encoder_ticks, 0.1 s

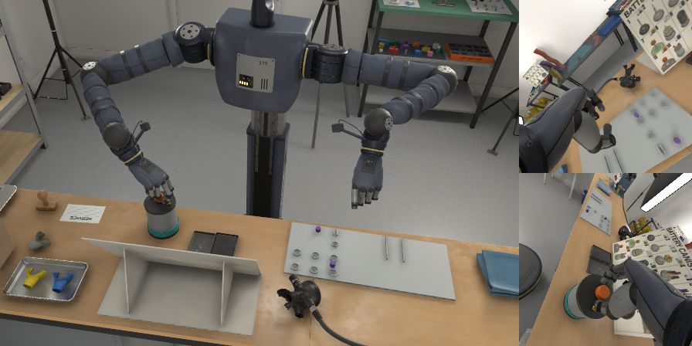R joints 65 57 -74 102 100 -58 -43, 492 -189 144, 0 0 -100, 19 98 0, 34, tips 15 23 124, 23 71 125, 6 71 125, -10 40 66, -21 39 59. L joints 99 93 -100 128 66 -60 41, 441 378 235, 0 0 -100, -100 1 0, 15, tips 17 -26 107, 17 -68 108, 6 -43 74, -10 -41 66, -22 -39 60. Torso joints 834. Base. Camera 1375 335 1112, -73 -18 -66, -26 96 3
2790,2700,1202,3211,3186,1384,1558,34,15,23,124,23,71,125,6,71,125,-10,40,66,-21,39,59,3176,3108,913,3506,2800,1361,2513,15,17,-26,107,17,-68,108,6,-43,74,-10,-41,66,-22,-39,60,834,0,0,2048

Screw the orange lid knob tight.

2815,2620,1202,3088,3301,1210,1248,27,15,27,124,23,68,125,6,67,125,-10,40,66,-21,38,59,3176,3108,912,3506,2801,1362,2512,15,17,-26,107,17,-68,108,6,-43,74,-10,-41,66,-22,-39,60,834,0,0,2048
